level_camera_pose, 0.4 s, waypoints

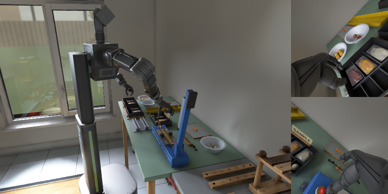R 123 510 1137, 0 100 0, 99 0 17, 74, tips 13 -4 105, 20 83 106, 6 83 105, -9 34 55, -18 33 50. L -172 563 1768, -1 100 3, -98 -1 -22, 22, tips 13 -22 105, 20 -57 105, 6 -57 106, -8 -34 55, -18 -33 50. Base. Camera 652, -1 32 95, 100 2 0
R531627534500600500599500517074t500500500i500500500m500500500r500500500l500500500 L457641692499600503402499478022t500500500i500500500m500500500r500500500l500500500 B500500500

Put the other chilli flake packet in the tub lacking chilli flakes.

Rr500500499 L460656690503600501403503475022t500499500m500501500r500500499
